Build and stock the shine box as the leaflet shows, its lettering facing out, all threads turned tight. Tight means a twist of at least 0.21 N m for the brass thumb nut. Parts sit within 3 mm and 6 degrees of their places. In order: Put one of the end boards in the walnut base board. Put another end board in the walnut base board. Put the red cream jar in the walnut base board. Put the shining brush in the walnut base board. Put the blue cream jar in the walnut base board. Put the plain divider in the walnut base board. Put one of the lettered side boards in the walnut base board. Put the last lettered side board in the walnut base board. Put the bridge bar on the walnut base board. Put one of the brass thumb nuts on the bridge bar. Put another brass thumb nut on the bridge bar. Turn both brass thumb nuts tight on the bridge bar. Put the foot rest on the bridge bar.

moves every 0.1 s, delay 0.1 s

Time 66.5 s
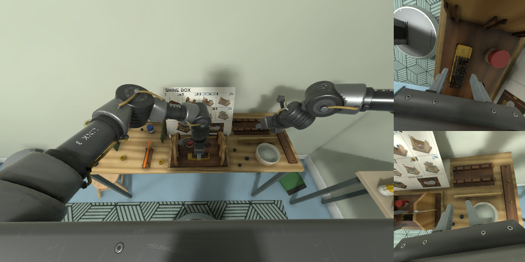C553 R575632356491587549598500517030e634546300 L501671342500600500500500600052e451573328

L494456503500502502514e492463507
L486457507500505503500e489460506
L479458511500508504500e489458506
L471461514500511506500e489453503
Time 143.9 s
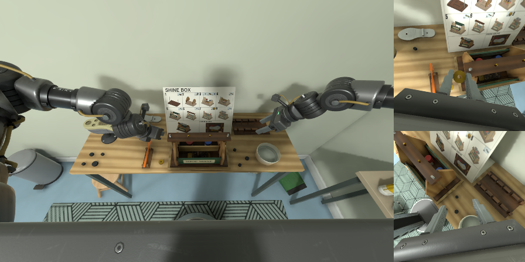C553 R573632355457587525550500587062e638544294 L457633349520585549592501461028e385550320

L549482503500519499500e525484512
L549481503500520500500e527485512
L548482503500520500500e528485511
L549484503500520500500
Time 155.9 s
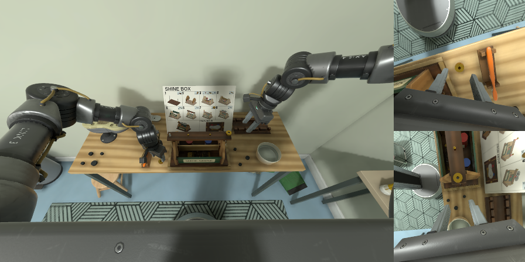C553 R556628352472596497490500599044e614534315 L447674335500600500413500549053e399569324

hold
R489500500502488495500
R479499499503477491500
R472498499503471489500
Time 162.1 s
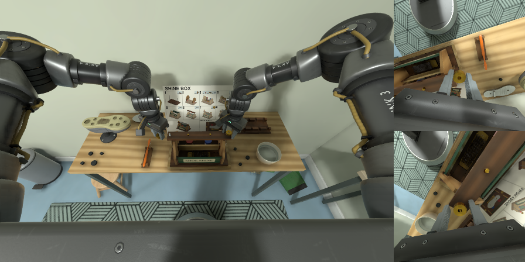C553 R538643352500600500427500569044e580536329 L457633344500600500413500549028e402541327

L521490519
L514498513
L507503507
L502506503
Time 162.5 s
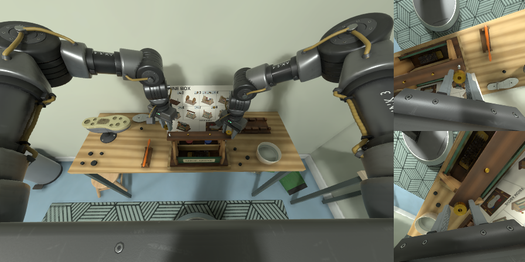C553 R538643352500600500427500569044e580536329 L464629351500600500413500549028e412538329

hold
hold
hold
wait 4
L500504499
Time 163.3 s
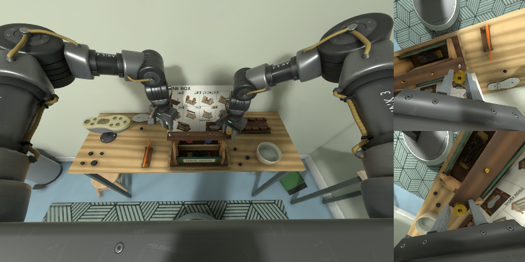C553 R538643352500600500427500569044e580536329 L465630352500600500413500549028e413539329

L500508499
L500514499
L500518500501500501500
L500519500
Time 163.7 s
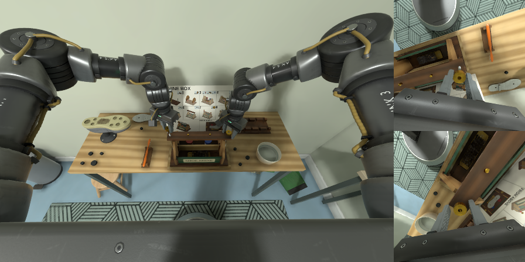C553 R538643352500600500427500569044e580536329 L465633351500600500413500549028e413541330

L500516500
L500512500
L500509500
L500506499
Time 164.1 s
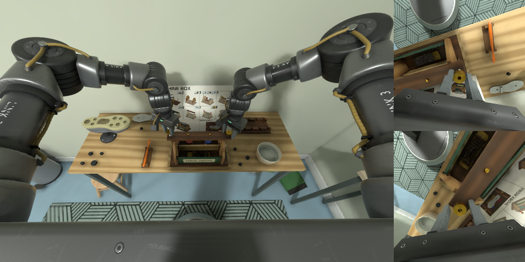C553 R538643352500600500427500569044e580536329 L465639352499600501413499549028e414545330

L500504500
hold
hold
hold
L500503499e500495500
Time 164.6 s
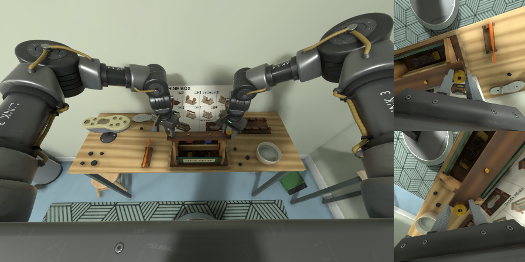C553 R538643352500600500427500569044e580536329 L465640352499600501413499549028e414546330

L500505499
L500506500
L500507500
hold
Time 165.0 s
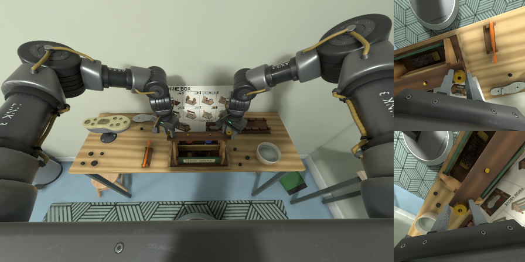C553 R538644352500600500427500569044e580536329 L465642352500600501413499549028e415547330

hold
hold
hold
hold
R500501500500524500460 L500503500500524500500
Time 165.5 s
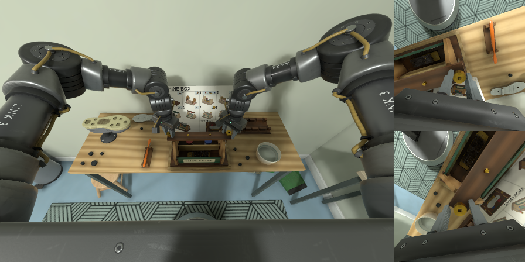C553 R538644352500600500427500569044e580536330 L465643352500600501413499549028e415547330

R500501501500549500460 L500504500499548499500
R500501501500563500460 L500504500499562500500e504484500
R501501501500565499500 L500504500500564500500e507483500
R500501501500565499471 L500503500500564500500e509484500
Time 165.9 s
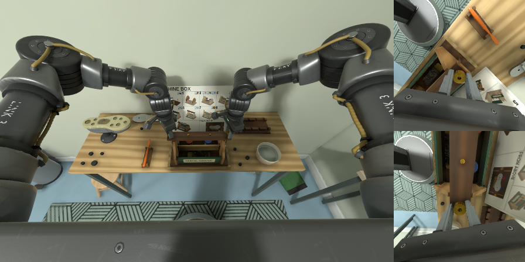C553 R538644353499600500483500599026e583540330 L465643352500600500458500591028e416545331

R500502500500564499500 L500503500500563500500
R500501500500564500500 L500503500500563500500
R500501500500564499500e505508498 L500503500500564500500e510486500
R500501500500565499500 L500503500500564500500e507492500
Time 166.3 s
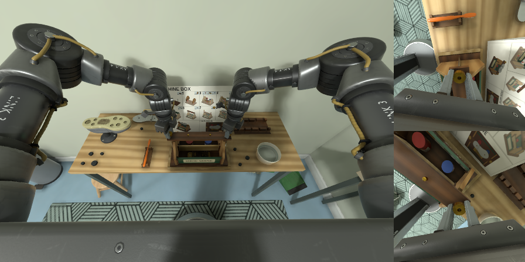C553 R538644352500600500566500575026e586545329 L465643352500600500542500591028e418540330

R500501500500565499500 L500503500500563500500
R500501500500564499500 L500503500500563500500e501500500
R500501500500564499500e502504500 L500503500500564500500
R500501500500565499500e499498500 L500503500500564500500e500501500
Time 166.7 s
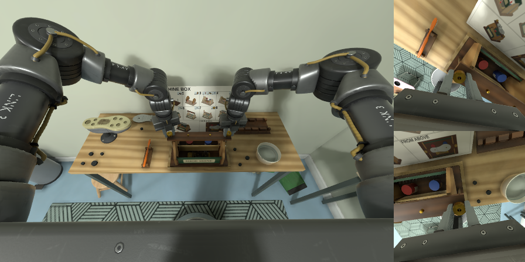C553 R538644352500600500600500507026e587550329 L465643352500600500593500537028e420538330

R500501500500565499500e499497500 L500503500500564500500e498500500
R500501500499565499500e498495500 L500503500500564500500e499500500
R500501500499564499500 L500503500500564500500e500500500
R500501500499564499500e499497501 L500503500500564500500
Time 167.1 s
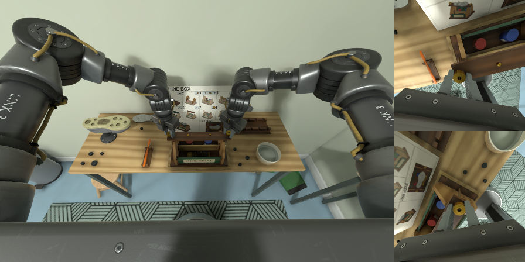C553 R538644352500600500560501420026e588550329 L465643352500600500582500443028e420538330

R500501500499565499500e500498500 L500503500500564500500e500498500
R500501500499565499500e498495501 L500503500500563500500
R500501500499565500500e500496500 L500503500500563500500e498502500
R500501500499564500500 L500503500500563500500
